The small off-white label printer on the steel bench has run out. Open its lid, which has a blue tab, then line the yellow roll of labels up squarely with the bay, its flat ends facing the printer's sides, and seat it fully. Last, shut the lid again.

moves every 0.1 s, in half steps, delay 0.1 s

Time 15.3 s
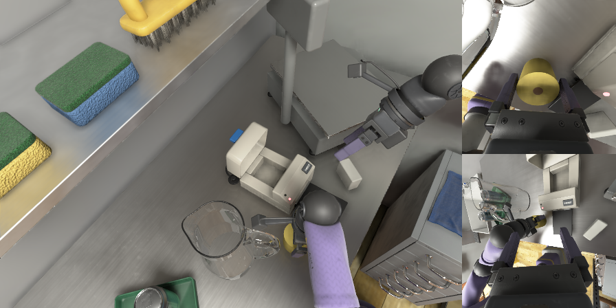C556 R536613322435575489547551572068e623579318 L515662295486599502515500599068e527614238

hold
L502496496500500500493
hold
hold
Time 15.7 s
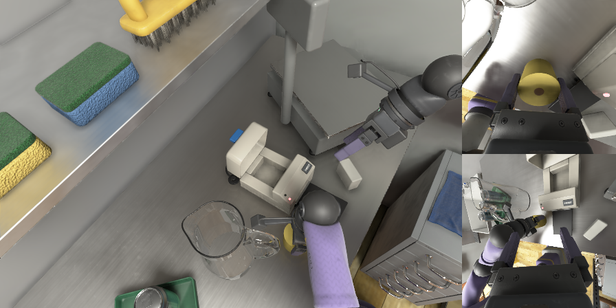C556 R536613322435575489547551572068e623579318 L515662295486599502515500599059e527614238

L503490494
L504474496500500500493
L506456497503498497504
L510442499509496492500e482480501
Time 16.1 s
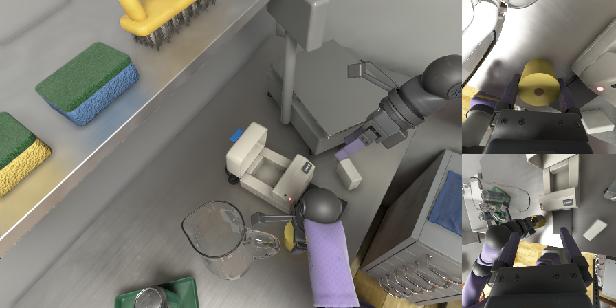C556 R536613322435575489547551572068e623579318 L515658295487599502514500599059e526613238

L513442505513492485500e477474496
L515454510516486479500e480476497
L518462513519484477500e486486497
L518464516523484475500
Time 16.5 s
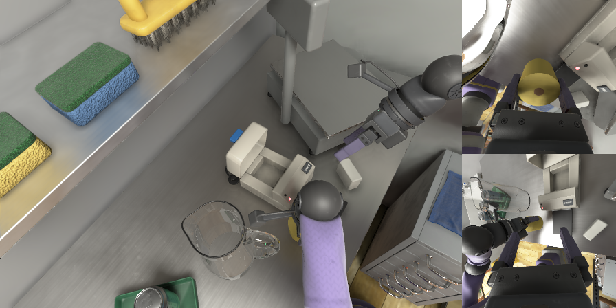C556 R536613322435575489547551572068e623579318 L518646298501599514504486599059e521609236

L516466517523484475500
L517468515521486475500
L515468516522486477500
L514468517523484475500
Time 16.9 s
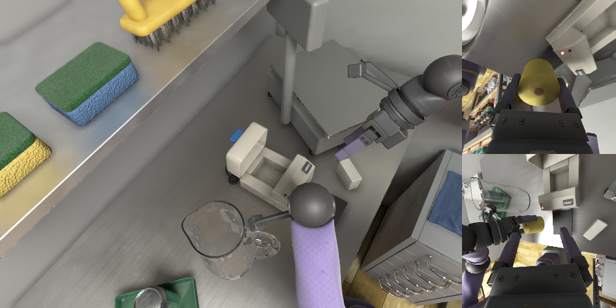C556 R536613322435575489547551572068e623579318 L521640302515595529491472596059e520610234

L511468517522484474500
L509468519521486475500
L511470520522484477500
L511470523522484477500
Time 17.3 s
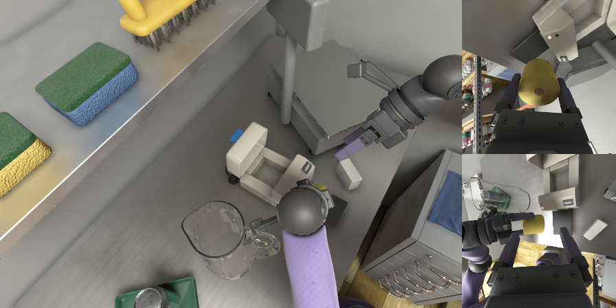C556 R536613322435575489547551572068e623579318 L523634307528584546473461588059e520613233

L509470524521484475500e499496501
L508472529521482475500e497494503
L508474531519482477500e504496507
L510474534518484475500e505492511
